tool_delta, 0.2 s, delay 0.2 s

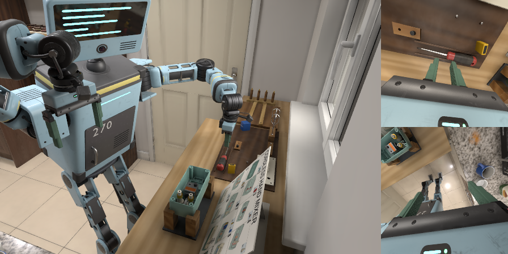R -278 343 561, 0 100 0, -55 0 -83, 110. L 185 659 1004, -1 100 1, -33 0 -94, 28. Base. Camera 760, 1 50 87, 100 -2 0

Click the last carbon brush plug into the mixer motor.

R500500500 L513411539500500500500 B500500500
